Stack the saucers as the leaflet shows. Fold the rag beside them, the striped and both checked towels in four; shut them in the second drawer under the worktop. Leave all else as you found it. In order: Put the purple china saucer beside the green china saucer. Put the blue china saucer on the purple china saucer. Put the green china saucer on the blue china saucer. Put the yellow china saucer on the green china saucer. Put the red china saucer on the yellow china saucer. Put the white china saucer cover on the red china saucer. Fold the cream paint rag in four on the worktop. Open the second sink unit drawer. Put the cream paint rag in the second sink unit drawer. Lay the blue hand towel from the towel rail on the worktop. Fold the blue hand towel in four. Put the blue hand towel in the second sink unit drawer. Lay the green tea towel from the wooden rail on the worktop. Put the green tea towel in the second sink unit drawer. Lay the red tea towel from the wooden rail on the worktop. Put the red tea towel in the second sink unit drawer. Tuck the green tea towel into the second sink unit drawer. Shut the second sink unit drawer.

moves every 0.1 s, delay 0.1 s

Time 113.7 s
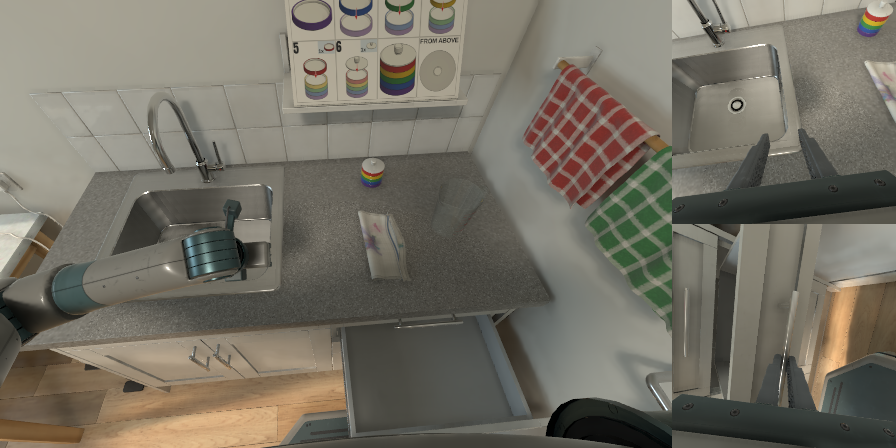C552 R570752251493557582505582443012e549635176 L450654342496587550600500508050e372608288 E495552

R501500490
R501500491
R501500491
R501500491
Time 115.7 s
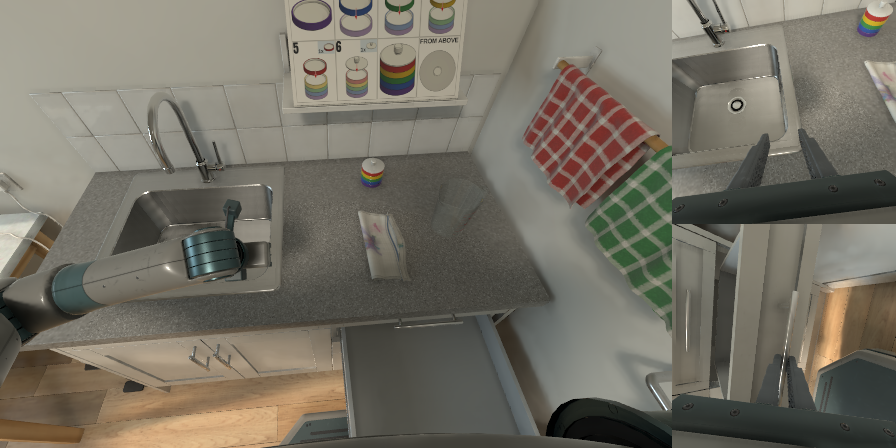C552 R571752240493557582505582443012e550634173 L450654342496587550600500508050e372608288 E495552

hold
R500500499500500500500
hold
hold
hold
R500500499500500500526
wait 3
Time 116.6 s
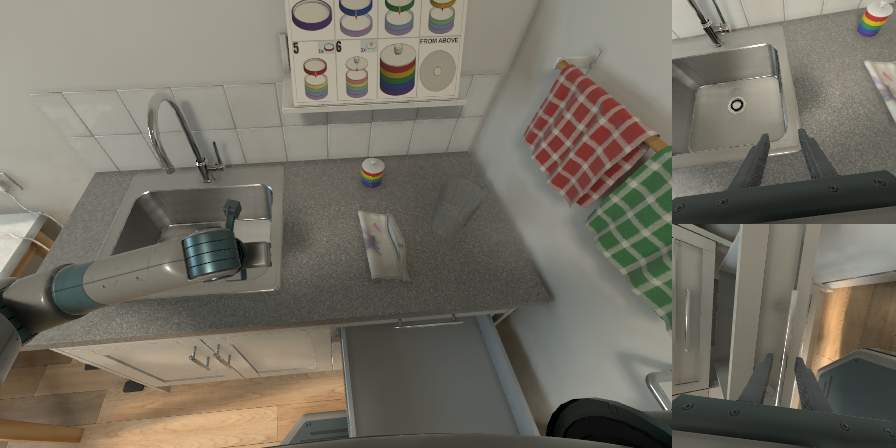C552 R571752239493557582505582443038e550634173 L450654342496587550600500508050e372608289 E495552

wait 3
R501493490497500500500
R502487481493500500500
R501480474487499500500
R500476477482499499500
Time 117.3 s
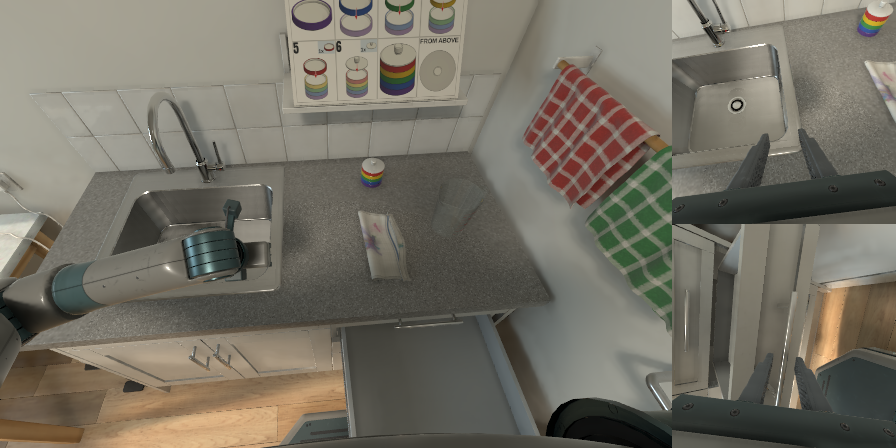C552 R571750236493561579505579439038e550628166 L450654342496587550600500509050e372608288 E495552

R498474485479499499500
R497474494479500498500e560453460
R497477503482501498500
R497480503486501498500
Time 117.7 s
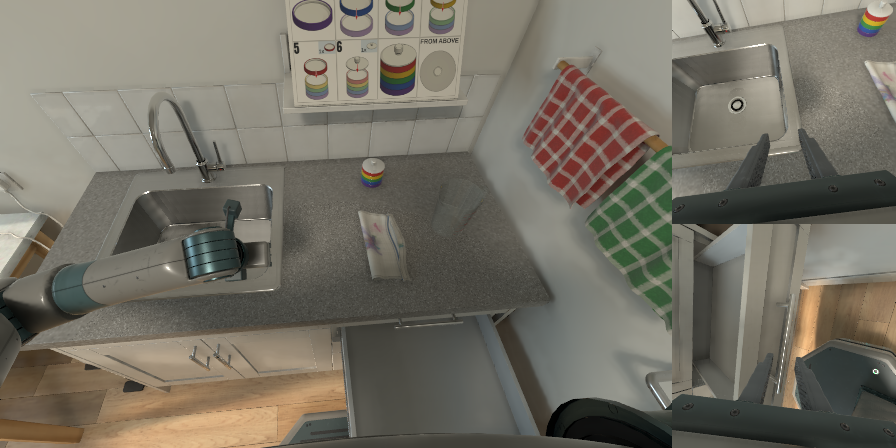C552 R571742232494578562507562422038e567613153 L451653342496587550600500508050e373608289 E495552

R498482502488501499500e606483514
R497484497488500499500e599489527
R497482498485500499500e594494539
R495480498481500499500
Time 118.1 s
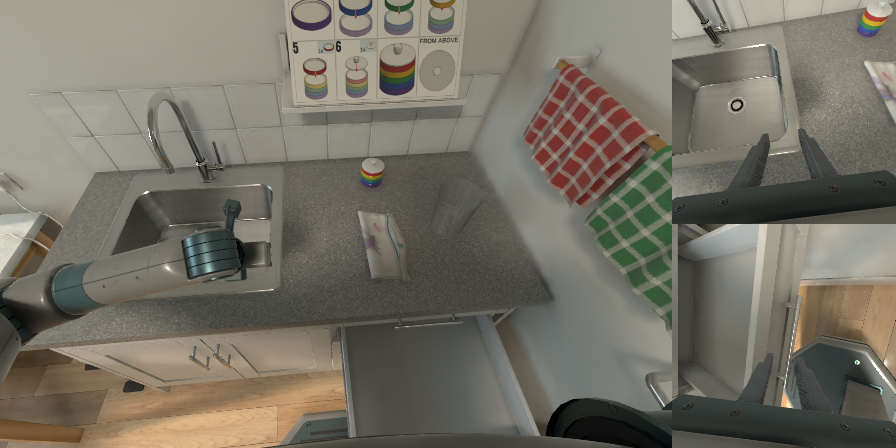C552 R569736233496586550507551414038e600608159 L450653342496587550600500508050e372608289 E495552

R493477502478500499500
R490477508478499499500 L500500499
R486477522482499499500
R482479536486499499500e518529547
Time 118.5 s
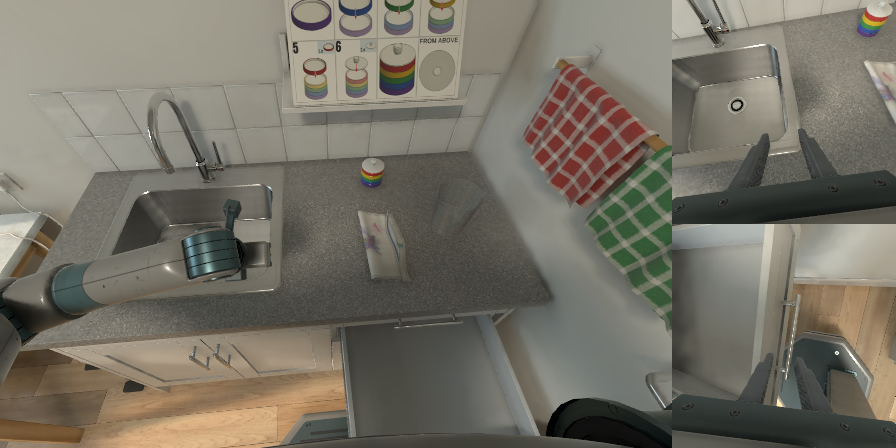C552 R567729235498595530507530405038e619611175 L450653342496587550600500509050e372608288 E495552

R478480548490499499500e506536547
R477481555492499499500e498540548
R476481557492500500500e490542548
R476480557493500500500e485542549
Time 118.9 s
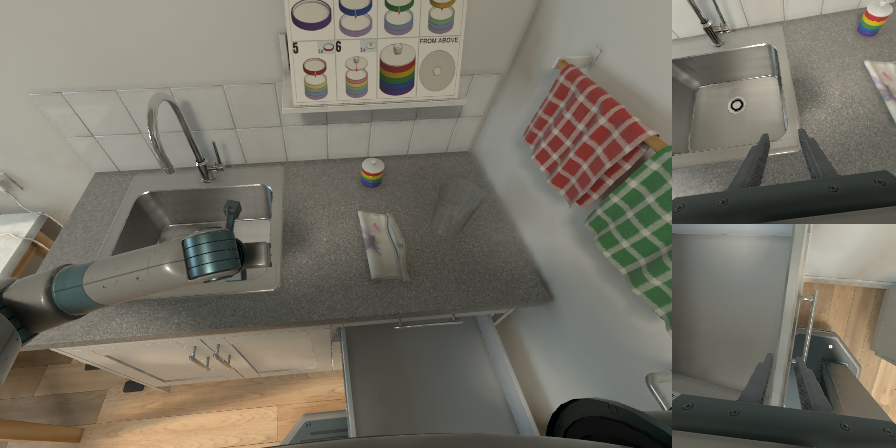C552 R560723250499598518508518402038e620623190 L450654342496587550600500509050e372608288 E495552

R478476555495500500500
R480471554
R482464552500500500500
R483459550503500500500e486524537
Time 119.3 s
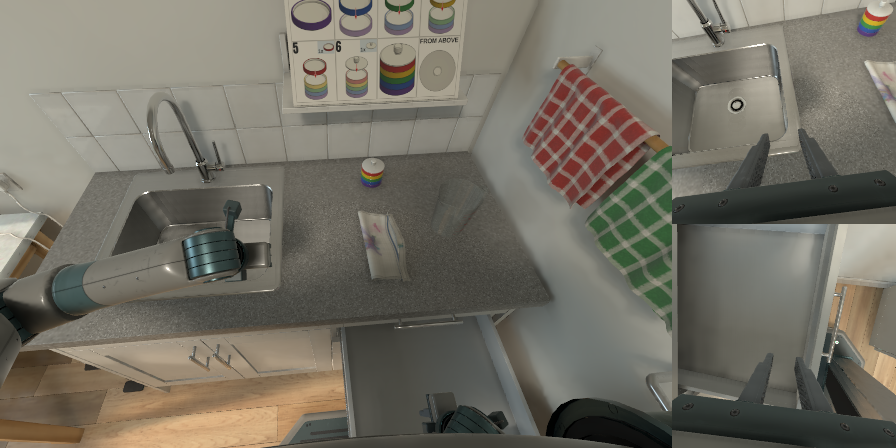C552 R553715268499599513508513401038e614635204 L450654342496587550600500508050e372608288 E495552

R485456548504500500500
R485454548505500501500
R485454548506500501500e488519545
R486454548506500501500e489517550
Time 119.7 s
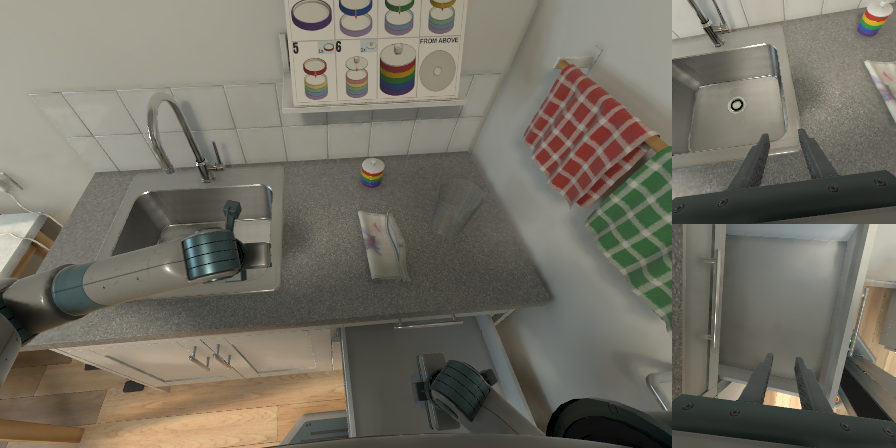C552 R548700285498599517508517402038e609642216 L450654342496587550600500509050e372608288 E495552

R486456548506500500500e486517554
R487458550505500500500e480516554
R487464553504500500500e477515556
R489469557504500500500e476512558
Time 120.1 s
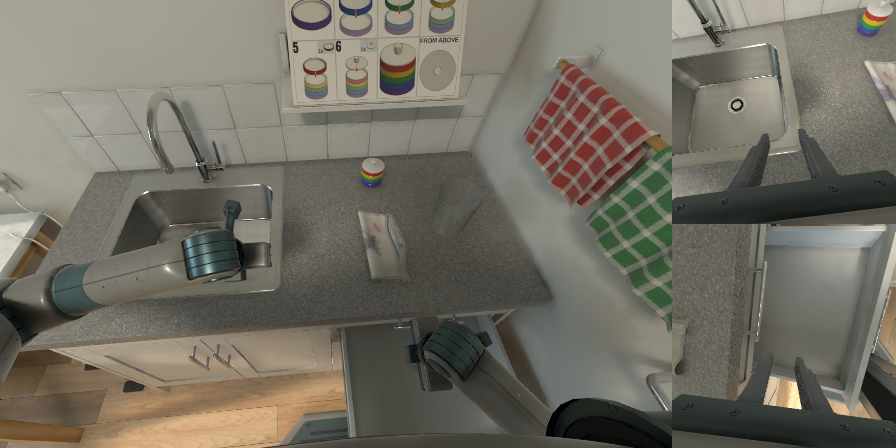C552 R543686301498597523508523403038e604647234 L450653342496587550600500509050e372608288 E495552

R489474560503500500500e476509560
R490476562503500500500e477505560
R490478563503500501500e478501559
R491480563503500501505e479498558
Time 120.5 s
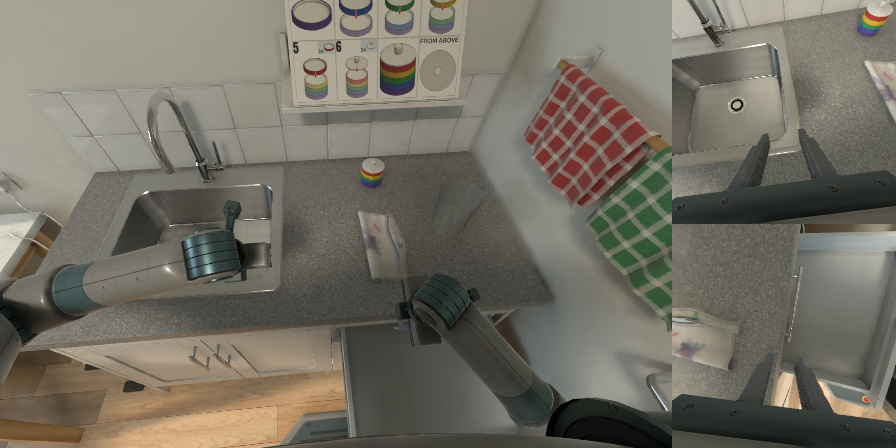C552 R540677321498596526508526404038e596649253 L450654341496587550600500509050e372608288 E495552

R491485563500500500500e478495559
R491491562496500500507e475492561
R492497562492500499500e473488563
R493501562490500499506e472484563
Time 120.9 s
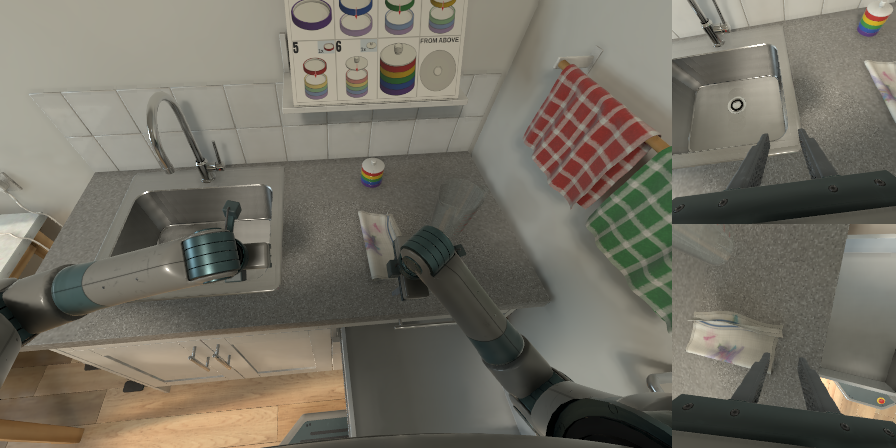C552 R536673342498597525508525403048e589647273 L450653341496587550600500509050e372608288 E495552

R493502561489500499500e472480562
R493504559489500499504e473477560
R494507552490500500500
R496510543491500500500
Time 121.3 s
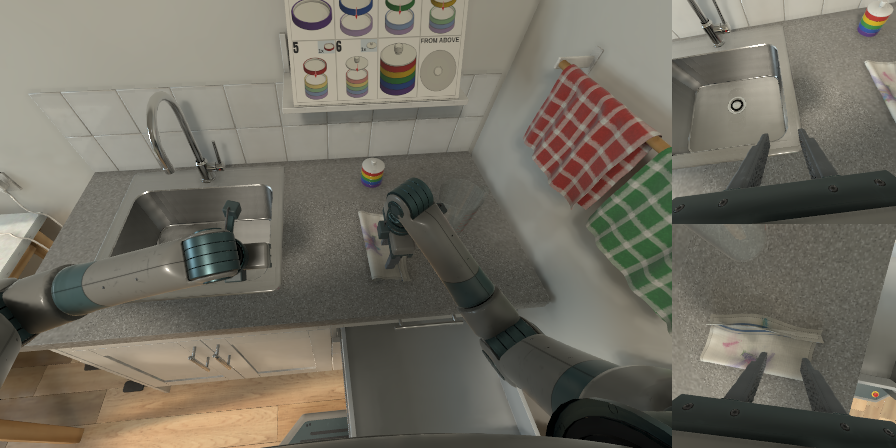C552 R534675362499599512508512401058e580640293 L450654341496587550600500509050e372608287 E495552

R497513530
R498514519
R499511509500500500500
hold
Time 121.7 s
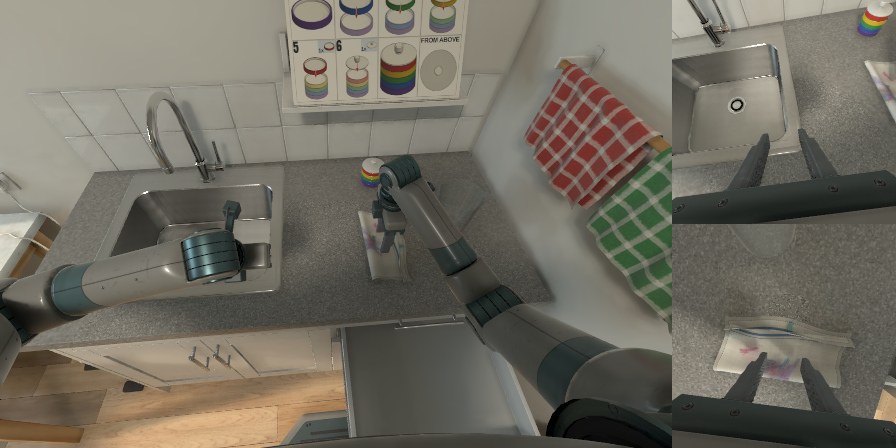C552 R533679372499600504508504400058e575636299 L451653341496587550600500509050e372608287 E495552

hold
hold
hold
hold
hold
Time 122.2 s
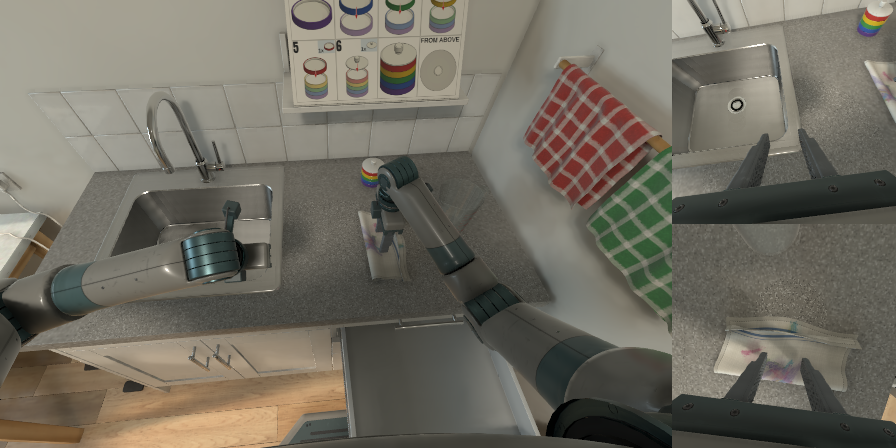C552 R533680373499600505508505400058e575636299 L450653341496587550600500509050e372608287 E495552

hold
R501499498
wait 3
R501503500499500500500
R501508500498500500500
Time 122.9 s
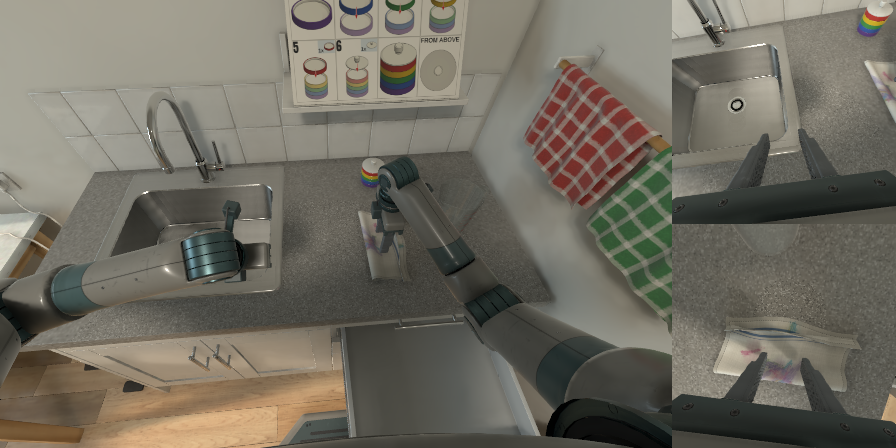C552 R533680373499600505508505400058e575636299 L450653341496587550600500508050e372608287 E495552

R502512500497500499500
R502512500497500499500
R501509500
hold
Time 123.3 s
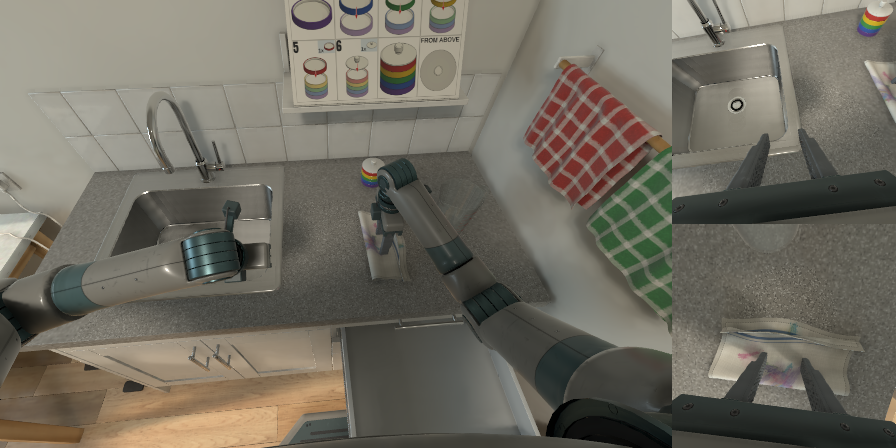C552 R533684373500600502508502400058e574636300 L450653341496587550600500509050e372608287 E495552

hold
hold
hold
R501501499
R501502499
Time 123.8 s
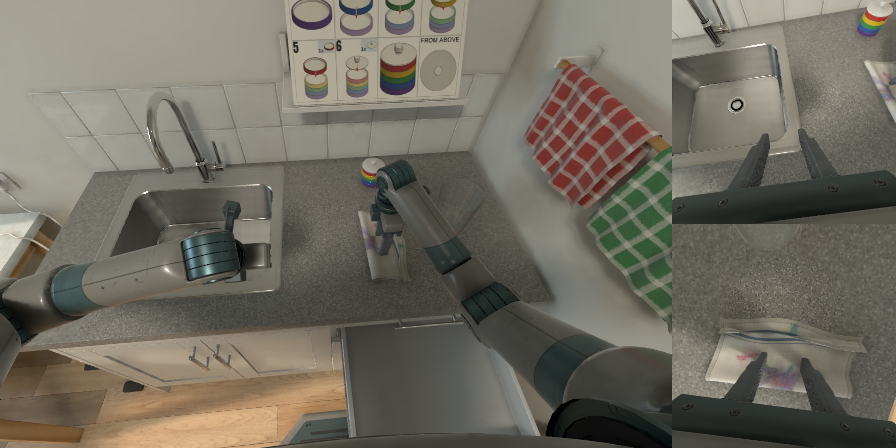C552 R533685373500600501508501400058e574636300 L450653341496587550600500508050e372608287 E495552

R501503499
R501503499500500500488
hold
R501503499
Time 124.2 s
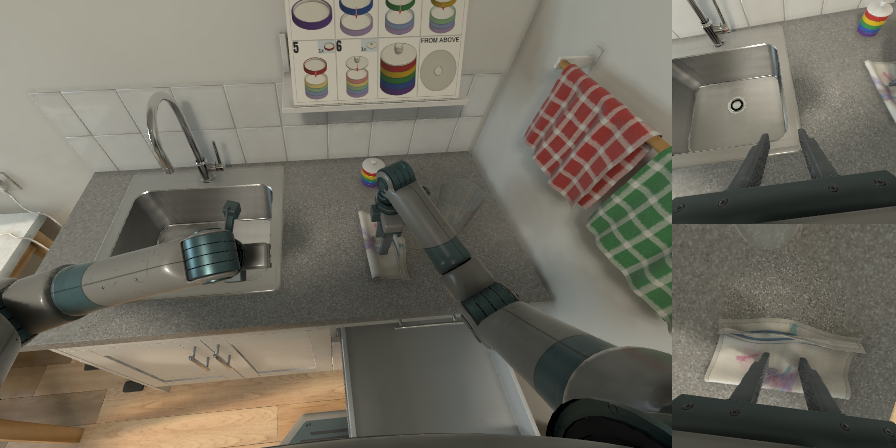C552 R533685373500600501508501400046e574636300 L451653341496587550600500508050e372608288 E495552

hold
R501502499500500500490
R501502499500500500490
R500503499500500500497
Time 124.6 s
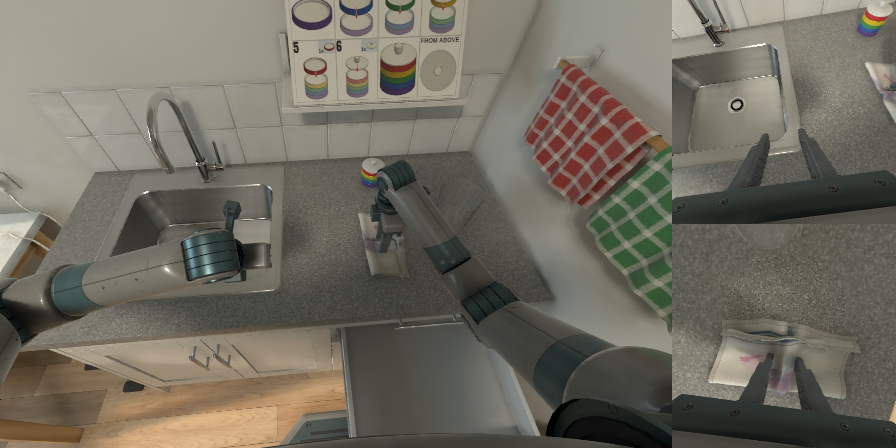C552 R533685374500600501509501400037e574636300 L450653341496587550600500508050e372608288 E495552

hold
hold
R501502498
R501502498501500500490
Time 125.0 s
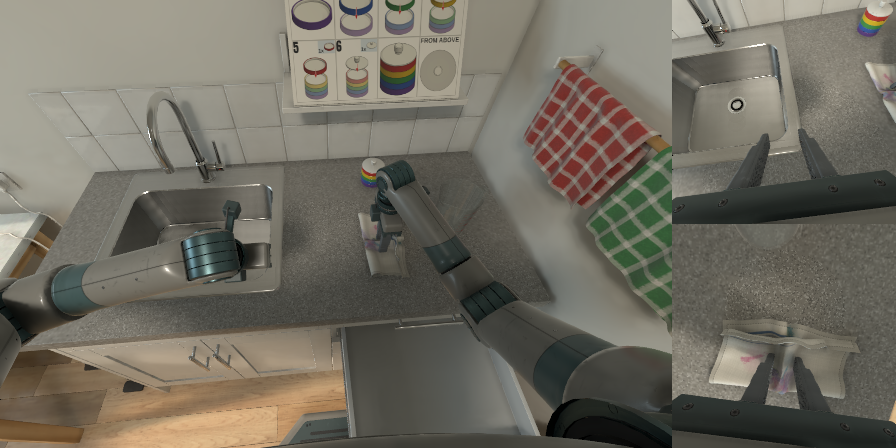C552 R533685374500600501509501400034e574636301 L450653341496587550600500508050e372608288 E495552

hold
R501503499500500500497
hold
R501502499500500500490
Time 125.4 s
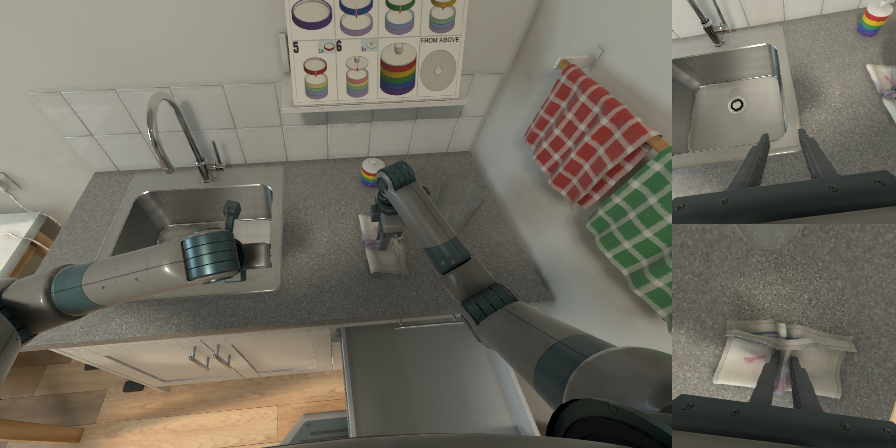C552 R533685374500600501509501400021e574636300 L450653341496587550600500508050e372608288 E495552

hold
R501503499500500500494
R501503499500500500494
hold
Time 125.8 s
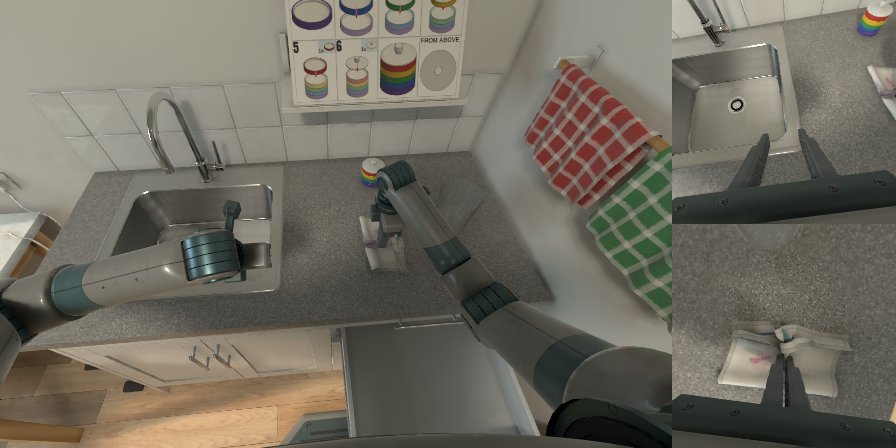C552 R533685374500600501509501400004e574636300 L450653341496587550600500508050e372608288 E495552

R501502498
hold
hold
R501503498
hold
hold
hold
hold
hold
R501502498
hold
hold
R501503498
hold
hold
hold
hold
hold
hold
R501502498
hold
hold
R501503498
hold
hold
hold
hold
hold
hold
R501502498
hold
R501503498
hold
hold
hold
hold
hold
hold
R501502498
hold
R501503498
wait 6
R501502498
hold
hold
R501503498
hold
hold
R501496498502500500500
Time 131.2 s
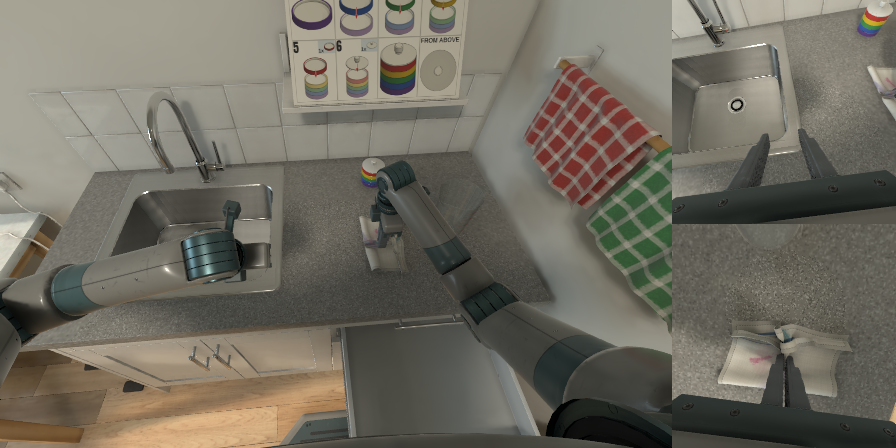C552 R533685374500600501509501400004e574636300 L450653341496587550600500508050e372608288 E495552

R501488498505500501500
R501477497508501501500
R501468497511501501500
R500463496512501501500
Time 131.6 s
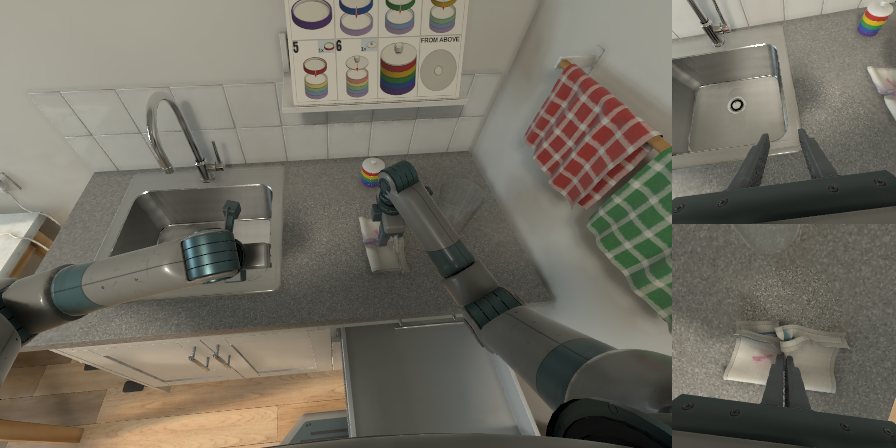C552 R533680373499600509508509401004e576638297 L450653341496587550600500508050e372608287 E495552

R500463494512500501500
R500463493513500501500
R501464491513500501500e513503489
R501465490514500501500e514503489
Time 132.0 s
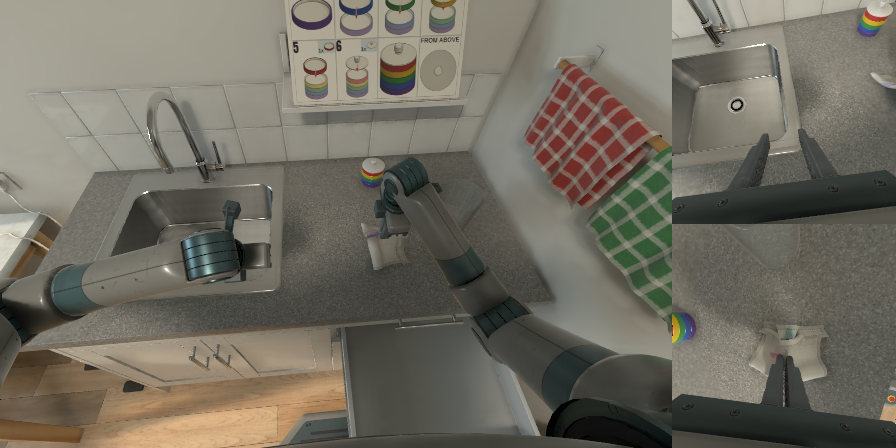C552 R533668371498597523508524403004e580640293 L450653341496587550600500508050e372608287 E495552

R502465489514500501500
R501467489513500501500
R501470490511500501500
R501475492509500501500
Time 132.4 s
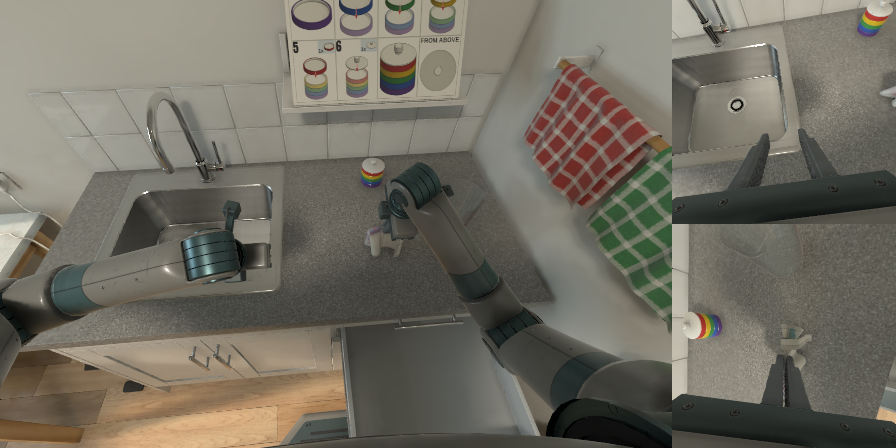C552 R534657368497592538507538408004e584641289 L450653341496587550600500508050e372608287 E495552

R501481493507500501500
R501488495
R500494497
hold
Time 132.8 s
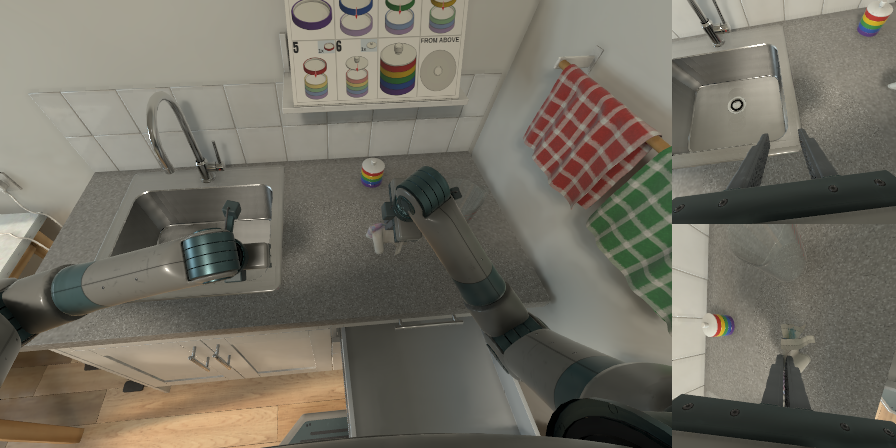C552 R534652366496590544507544410004e585641288 L450653341496587550600500508050e372608287 E495552

hold
hold
hold
hold
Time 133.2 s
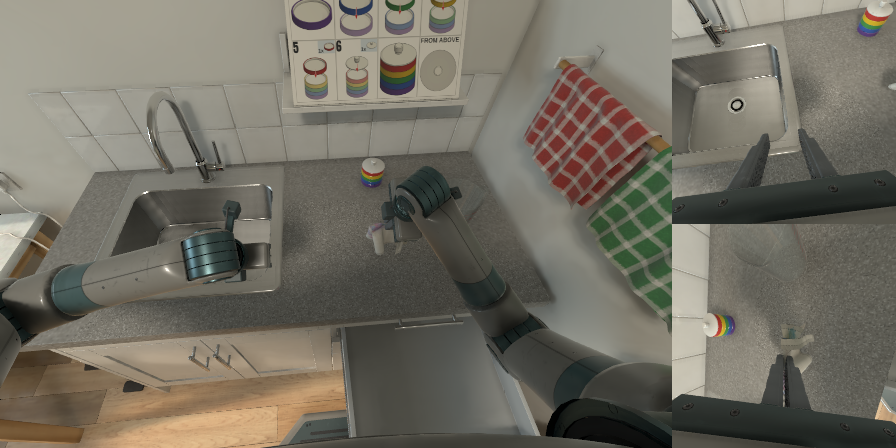C552 R534652366496590544507544410004e585641288 L450653341496587550600500509050e372608287 E495552

hold
hold
hold
hold
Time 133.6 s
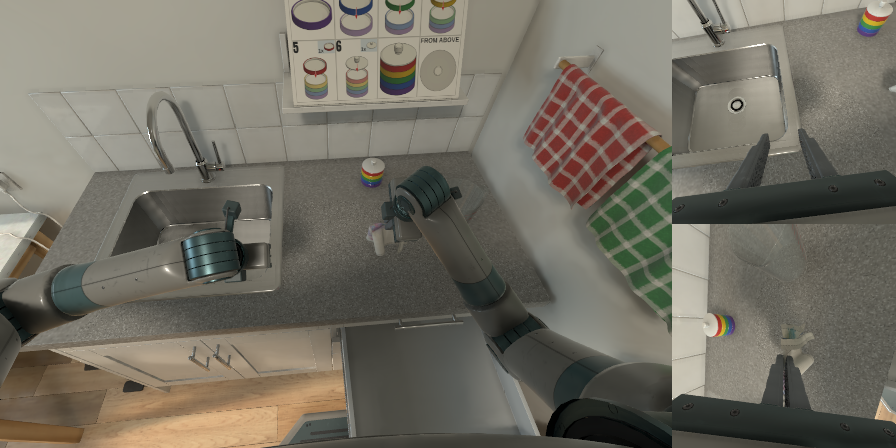C552 R534652366496590544507544410004e585641288 L450653341496587550600500508050e372608287 E495552

hold
hold
hold
hold
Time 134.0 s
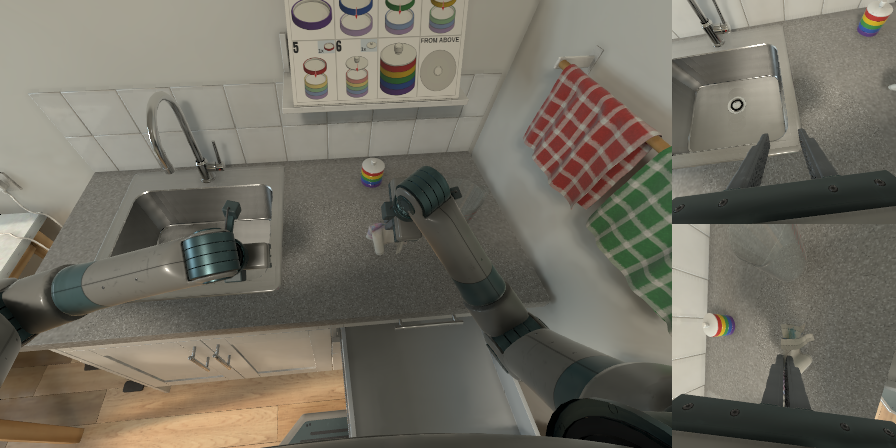C552 R534652366496590544507544410004e585641288 L450653341496587550600500508050e372608287 E495552

hold
hold
hold
hold
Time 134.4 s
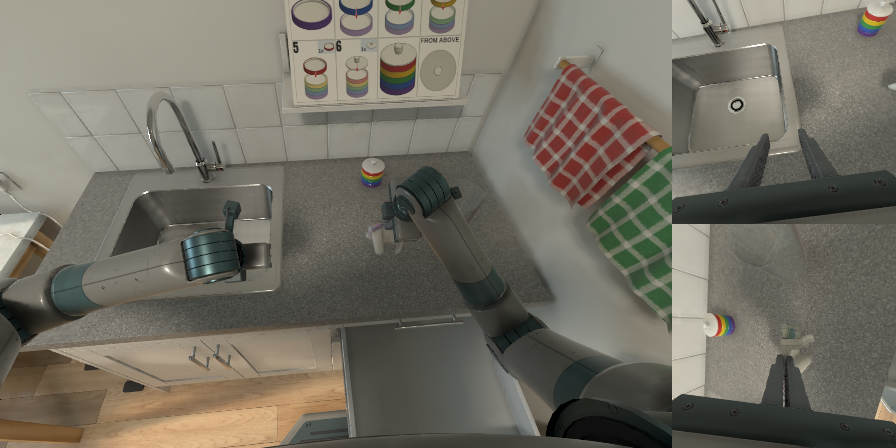C552 R534652366496590544507544410004e585641288 L450653341496587550600500508050e372608287 E495552

hold
hold
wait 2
B494500500
B482500500
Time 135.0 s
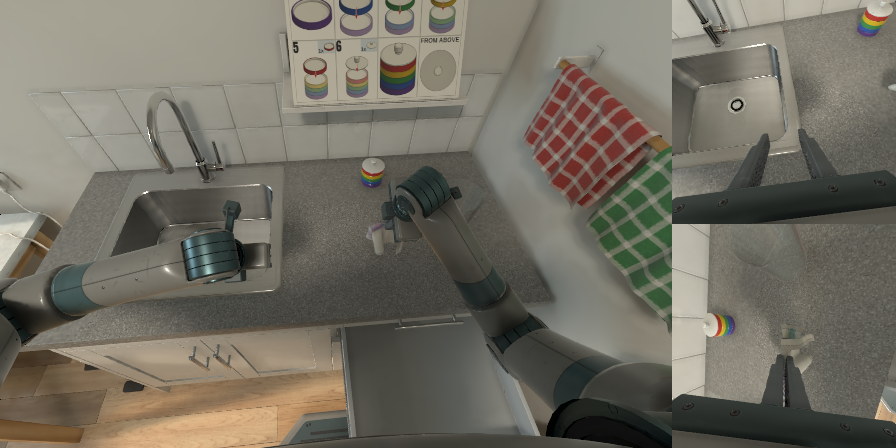C552 R534652366496590543507543410004e585641287 L450654341496587550600500508050e372608287 E495552

B472500500
B472500500
B482500500
hold
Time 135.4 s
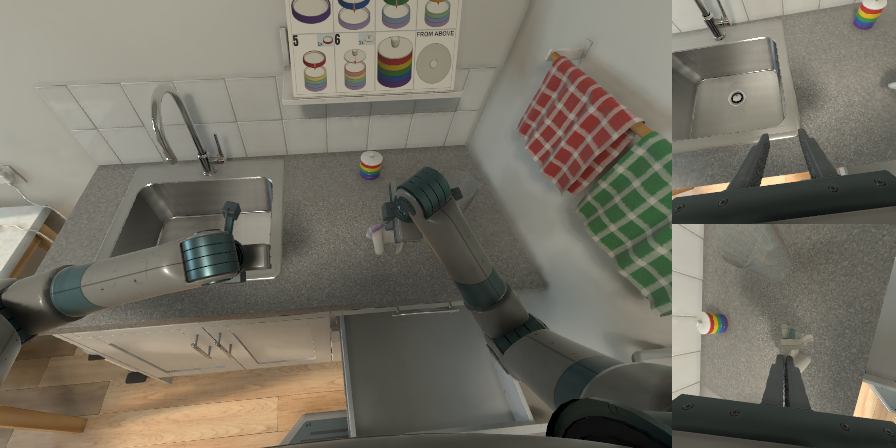C552 R534651367496590544507544411004e585642291 L450653342496586550600500508050e372608290 E495552

B500500500
B500500500
B498500500
B496500500
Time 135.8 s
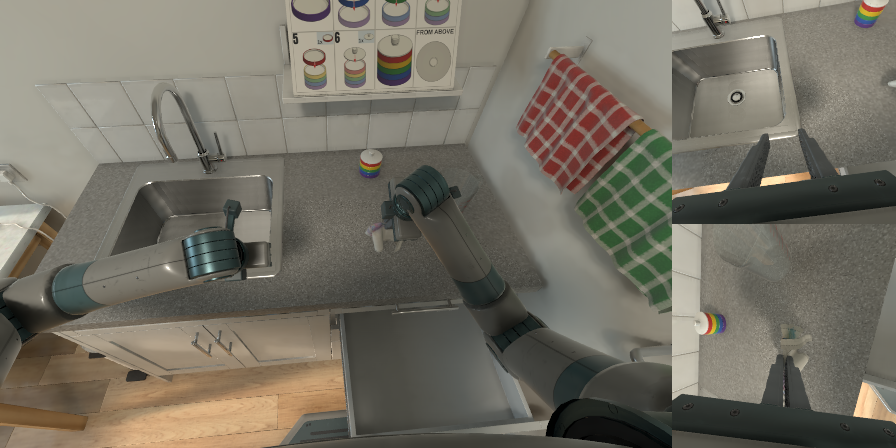C552 R534653366496590543507543410004e585641286 L451654341496587549600500509050e373608285 E495552

B495500500
B494500501
B493500501
B493500500
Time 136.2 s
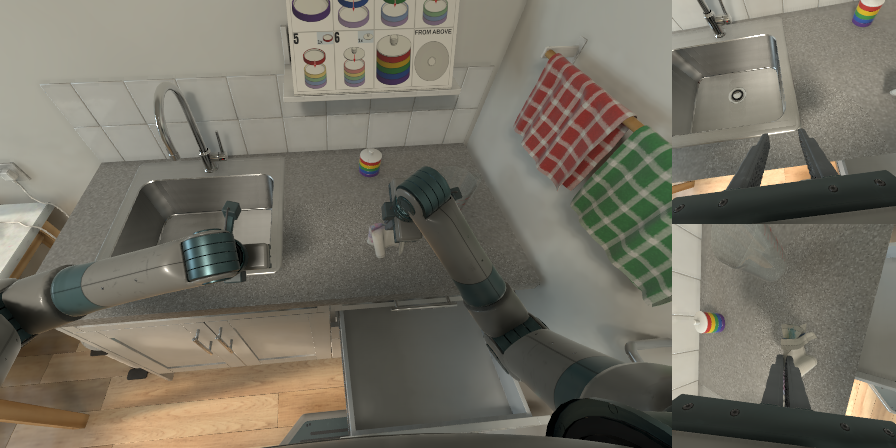C552 R534652367496590544507544410004e585641289 L450653341496587550600500508050e372608288 E495552

B492500499
B492500500
B491500500
B490500500
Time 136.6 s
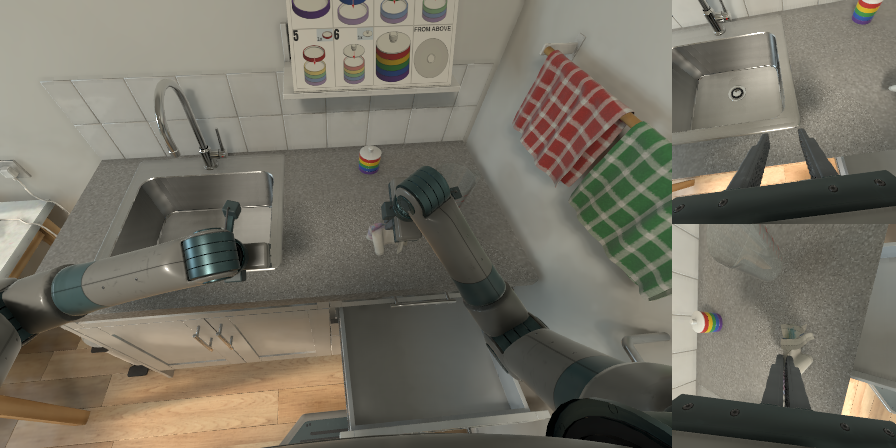C552 R534652366496590544507544410004e585641288 L450653341496587550600500508050e372608287 E495552

B490500500
B490500500
B489500500
B489500500
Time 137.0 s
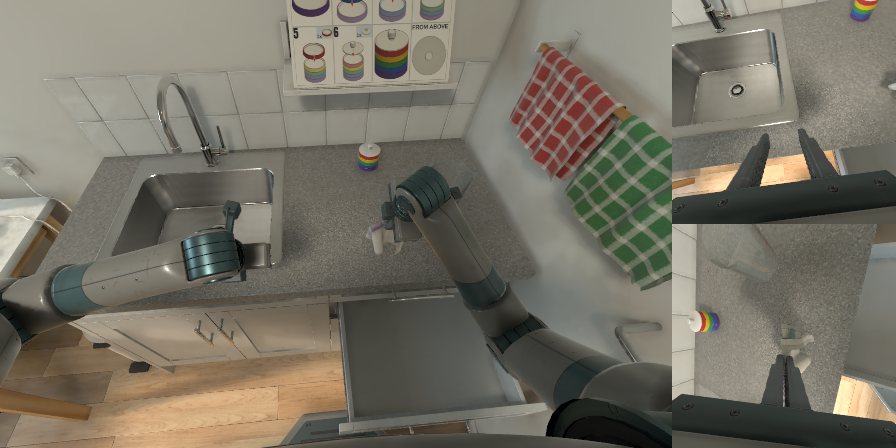C552 R534652366496590543507544410004e585641288 L450654341496587550600500509050e372608287 E495552

B489500500
B489500500
B489500501
B490500501
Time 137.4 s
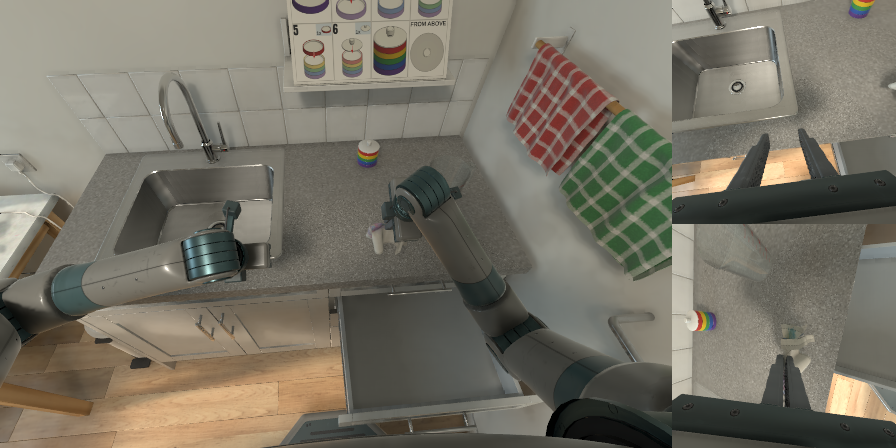C552 R534652366496590544507544410004e585641288 L450653341496587550600500508050e372608288 E495552

B490500500
B490500500
B490500500
B491500500
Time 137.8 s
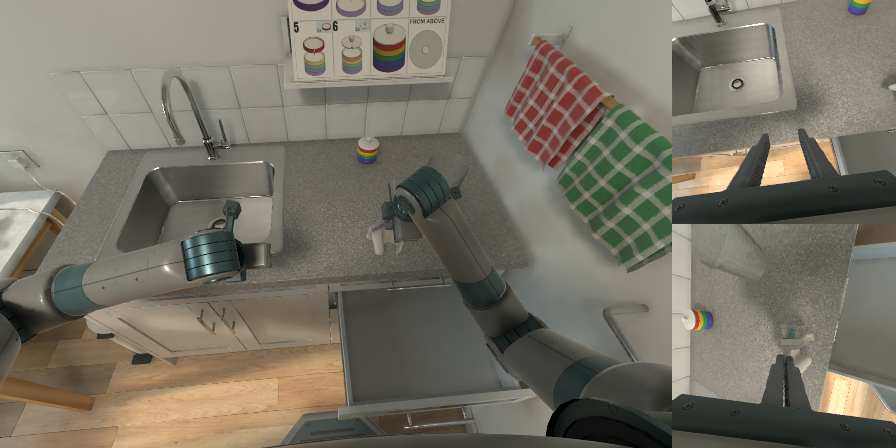C552 R534652366496590543507544410004e585641288 L450653341496587550600500508050e372608287 E495552

B491500500
B492500500
B493500500
B493500500
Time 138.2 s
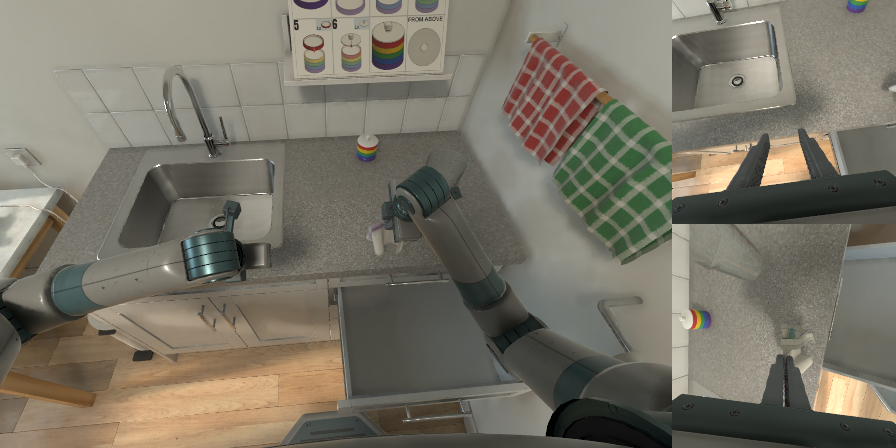C552 R534652366496590544507544410004e585641288 L450653341496587550600500508050e372608288 E495552

B494500500
B495500500
B496500500
B496500500
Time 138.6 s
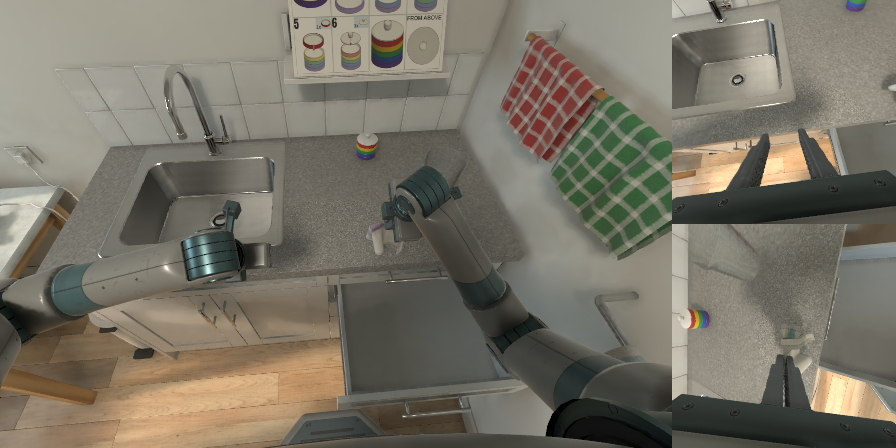C552 R534652366496590544507544410004e585641288 L450653341496587550600500508050e372608288 E495552

hold
hold
hold
hold
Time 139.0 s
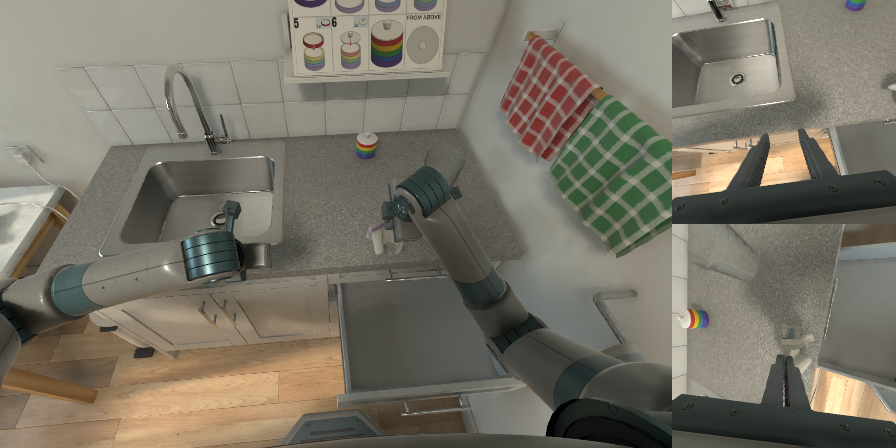C552 R534652366496590544507544410004e585641288 L450653341496587550600500508050e372608288 E495552

hold
hold
hold
hold
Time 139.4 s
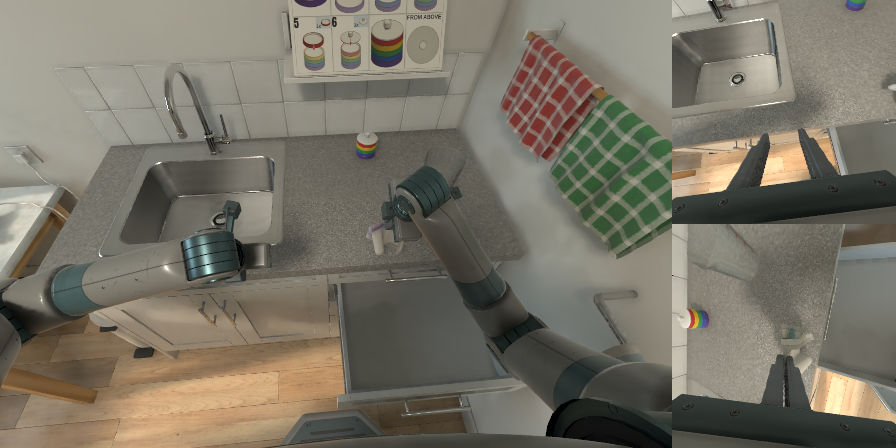C552 R534652366496590544507544410004e585641288 L450653341496587550600500508050e372608287 E495552

hold
hold
hold
hold
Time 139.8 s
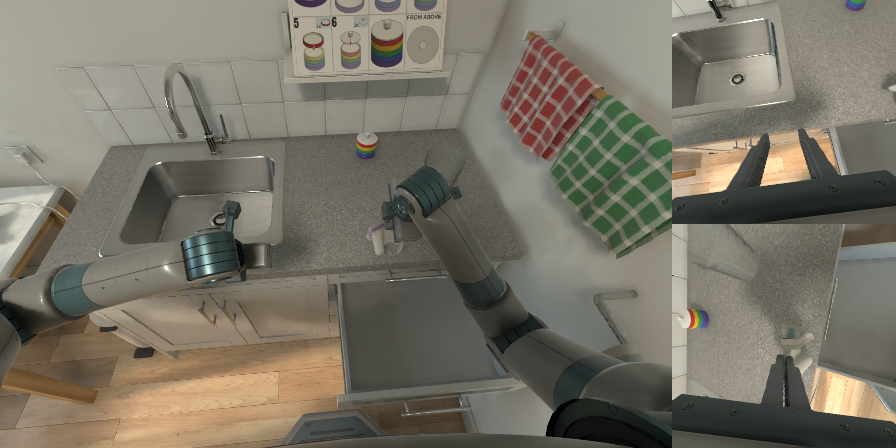C552 R534652366496590543507544410004e585641288 L450653341496587550600500508050e372608287 E495552

hold
hold
hold
hold
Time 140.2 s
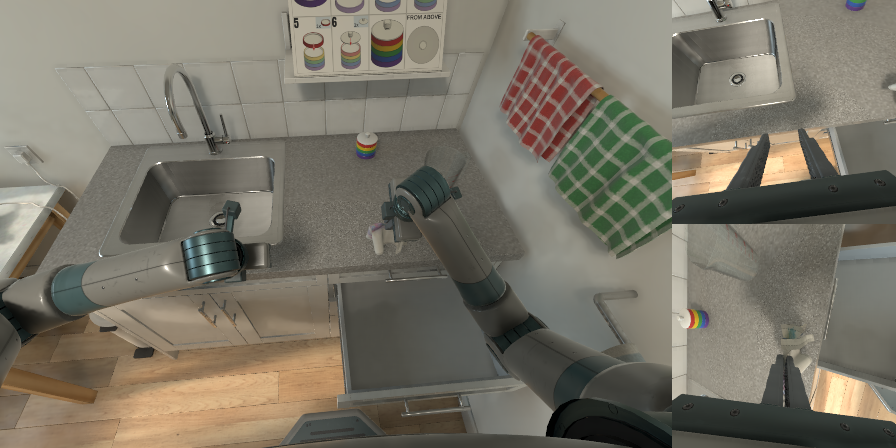C552 R534652366496590544507544410004e585641288 L450653341496587550600500508050e372608287 E495552

hold
hold
hold
hold
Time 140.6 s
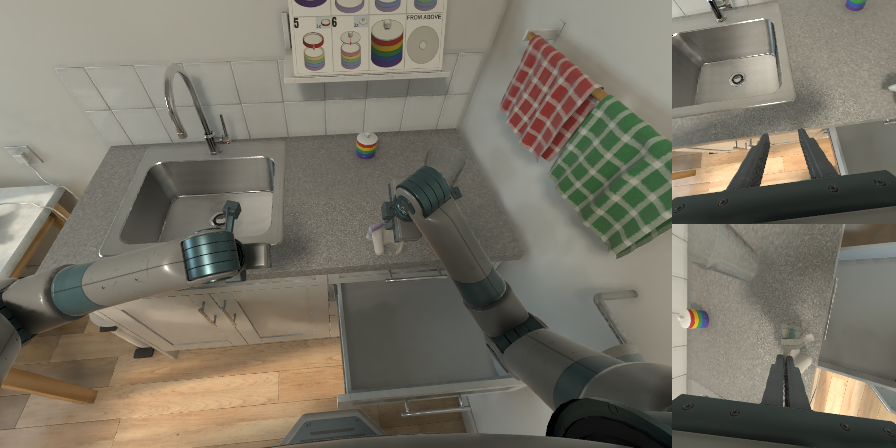C552 R534652366496590544507544410004e585641288 L450653341496587550600500508050e372608287 E495552

hold
R501500497
R502503490501500500500
R504507480502500500500
R507512469503500500500
R509516460503500500500
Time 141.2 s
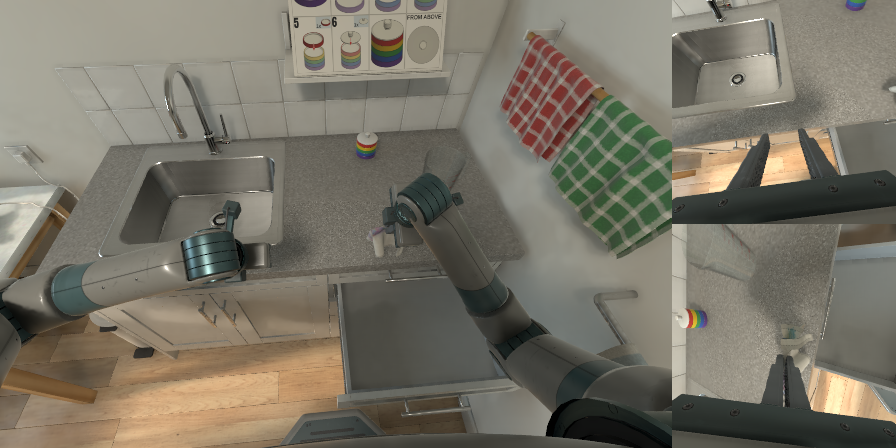C552 R535654361496589545507545411004e587643282 L450653341496587550600500508050e372608287 E495552

R510519455503500500500e522512453
R510520453503500500500e524510450
R510523456503499500500e525507449
R510526459503499500500e523505449
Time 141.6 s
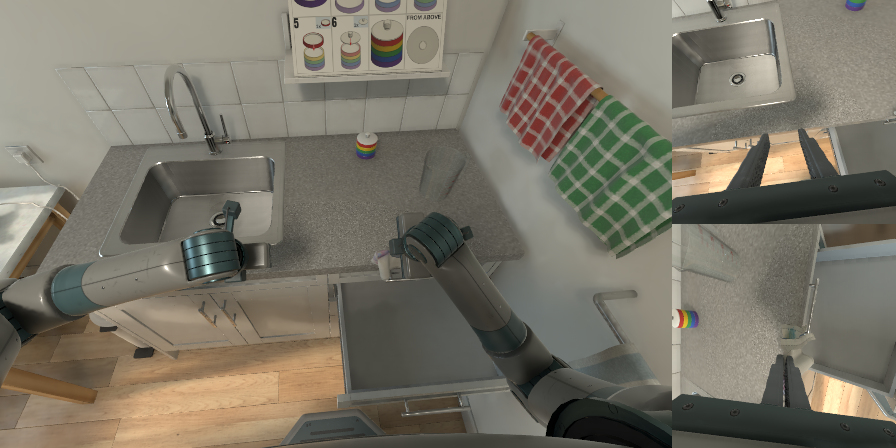C552 R538661347496587548507548413004e594647266 L450653341496587550600500508050e372608288 E495552

R511533467501500500500e522503452
R511539473e519500457
R511544479498500500500e517498462
R511547483e515497465
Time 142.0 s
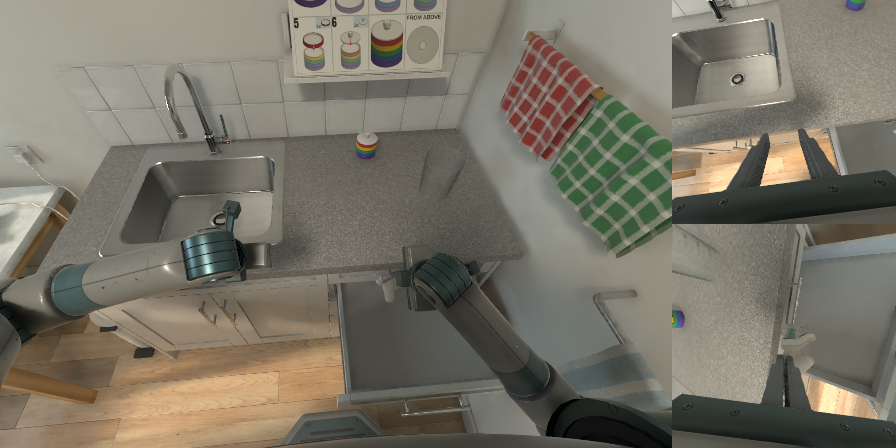C552 R541673338496587549507549413004e601648251 L450653341496587550600500508050e372608288 E495552

R512548485e514497468
R512549488e513496470
R513549492503500500500e512496470
R513549496506500501500e510495470
